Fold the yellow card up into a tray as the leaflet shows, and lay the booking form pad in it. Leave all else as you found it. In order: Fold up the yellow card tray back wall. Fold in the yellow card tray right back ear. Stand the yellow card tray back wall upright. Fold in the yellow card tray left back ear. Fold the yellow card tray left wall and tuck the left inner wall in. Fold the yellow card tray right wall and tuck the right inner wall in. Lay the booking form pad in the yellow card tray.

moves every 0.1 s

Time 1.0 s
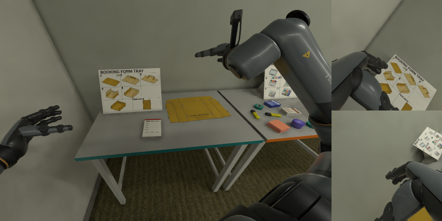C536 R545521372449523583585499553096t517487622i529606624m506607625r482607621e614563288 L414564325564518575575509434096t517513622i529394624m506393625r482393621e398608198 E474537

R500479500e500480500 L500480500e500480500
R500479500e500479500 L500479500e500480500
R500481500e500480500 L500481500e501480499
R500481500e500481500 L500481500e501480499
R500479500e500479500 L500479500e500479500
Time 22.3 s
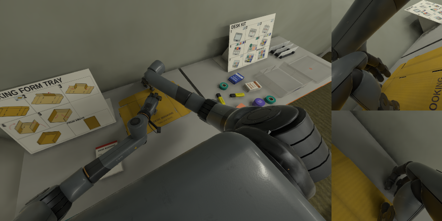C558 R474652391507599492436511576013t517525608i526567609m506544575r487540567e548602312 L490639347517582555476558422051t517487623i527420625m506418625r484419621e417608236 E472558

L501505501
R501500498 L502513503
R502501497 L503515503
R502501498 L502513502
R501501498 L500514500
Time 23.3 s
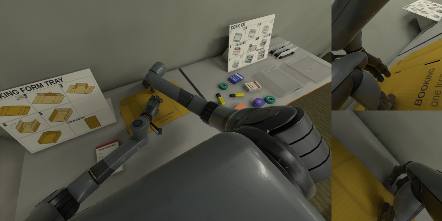C557 R476652389507600492436510576015t517525608i526570610m506544575r487540567e551603311 L491645348517582555475558422038t517474621i527420625m506419625r484419621e421611235 E472558

R504504495i500496499 Lt501526502
R504504494i500494498 Lt501528502
R503505494i499491498 Lt501530501
Ri499488497 Lt501532501
Ri499486496 Lt501533500
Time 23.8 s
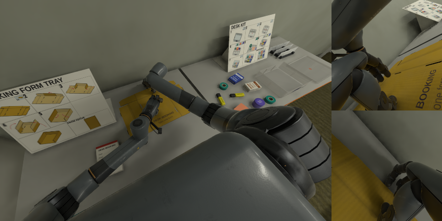C557 R477651388506600493437509577018t517525607i527576611m506544575r487540567e553604309 L492644349517582555476558422042t517477622i527420625m506419625r484419621e421610235 E472558

Ri499484495 Lt501535499
Ri499483495 Lt501536499
R502506496499499499500i498482494 Lt502536498
Ri498481493 Lt502536497
Ri499481492 Lt501537496
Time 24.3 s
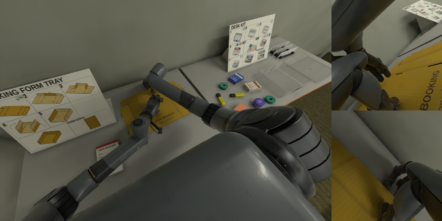C557 R477651388506600493437509577015t517525608i526571611m506544575r487540567e553604309 L492643349518582555475558422046t520481623i527420625m506419625r484419621e421610236 E472558

R502504498
R501504499i499482492 Lt498535496
R501502499i499483491 Lt498532496
R502498498i499483491 Lt497530497
R503494497 Lt497527498
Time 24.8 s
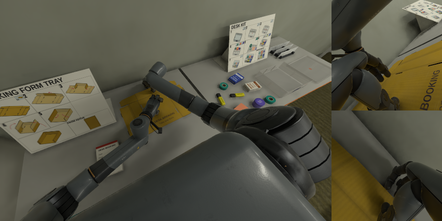C557 R476650388506600493437509577014t517526608i526568609m506544575r487540567e552604310 L492644348518582554476557422046t520482622i527420625m506419625r484419621e421610236 E472558

R504493496 Lt497525499
R504493495 Lt497522499
R505493494 Lt497520499
R506493492 Lt496519499
R509495489
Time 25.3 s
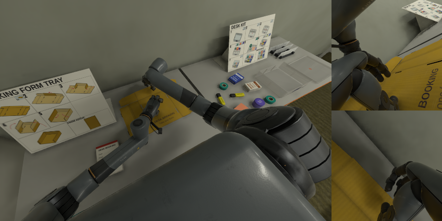C557 R477643386506600493437509577011t517525608i525561605m506544575r487540567e554604310 L492645348518582554476557422045t520480619i527420625m506419625r484419621e421610236 E472558

R511498486i499490496 Lt496519501
R512501485i500494499 Lt496519501
R509498487i501507505
R507499488i501512506 Lt497520501
R506501489i501511505
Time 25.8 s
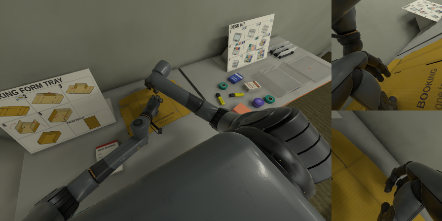C557 R482642377507600493436510576011t517525608i525563607m506544575r487540567e560606305 L492645348517582554475557422044t518480619i527420625m506419625r484419621e421610236 E472558

R506503490i501507502 L495513504
R505504491i500503501
R502502496
R499499504
R495491513 L496513504
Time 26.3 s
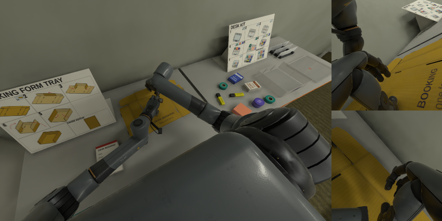C557 R483641375507600493436510576013t517525608i526567609m506544575r487540567e563607303 L492645349517582554475557422045t519480619i527420625m506419625r484419621e421610236 E472558

R492484520
R496480526500499500500 Lt496519501
R505480529500497501500
R524484530501495502500
R541488530503493503500
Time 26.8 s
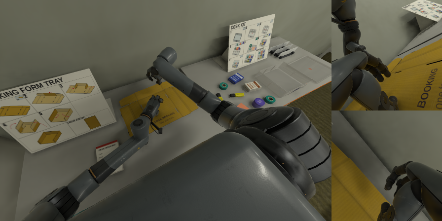C557 R489630388505600495432507573013t517525608i526567609m506544575r487540567e562602311 L492645348518582554476557422044t519480619i527420625m506419625r484419621e421610236 E472558

R549491531503492504500
R549492530503493504500
R540493525503494502500
R528496519502495501500
R515499512
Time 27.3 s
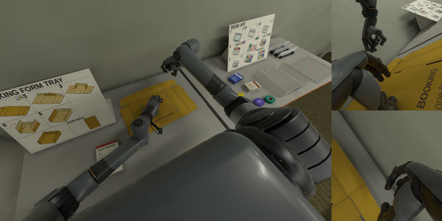C557 R510625400501600501424500564013t517525608i526567609m506544575r487540567e574596311 L492645349517582554475557422045t518480619i527420625m506419625r484419621e421610236 E472558

hold
hold
hold
hold
hold
R499503504
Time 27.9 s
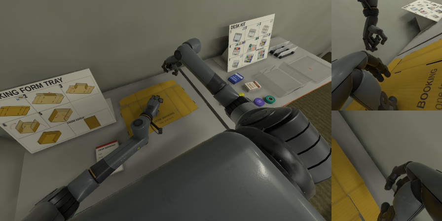C557 R510625400501600501424500565013t517525608i526567609m506544575r487540567e574596312 L492645349517582554476557422045t518480619i527420625m506419625r484419621e421610236 E472558

R498504505
R498504505
R499504504
hold
hold
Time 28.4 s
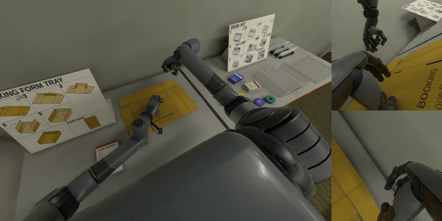C557 R510626401501600501424500564013t517525608i526567609m506544575r487540567e574596312 L492645349517582554476557422045t518480619i527420625m506419625r484419621e421610236 E472558

R488507500499501500500
R475511496498503499500
R463516493497505498500
R455519492497507497500
R451520491497507497500
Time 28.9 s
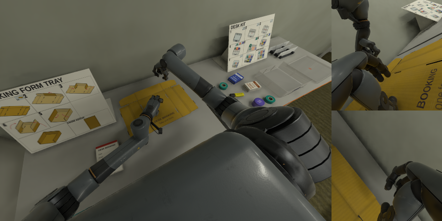C557 R493632396504600496429505571013t517525608i526567609m506544575r487540567e565599313 L492645349517582554476557422045t518480619i527420625m506419625r484419621e421610236 E472558

R451520490497507497500
R458522491498506497500
R467525493498505498500
R482527497
R495525500
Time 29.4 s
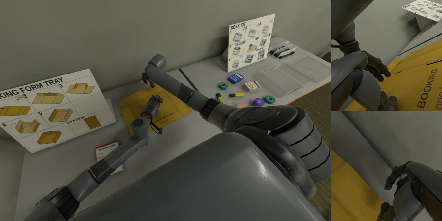C557 R476644391507599492436511576013t517525608i526567609m506544575r487540567e551601314 L492645349518582554476557422045t519480619i527420625m506419625r484419621e421610236 E472558

R501517501
hold
R499502502500500500500 Lt496519502
hold
hold
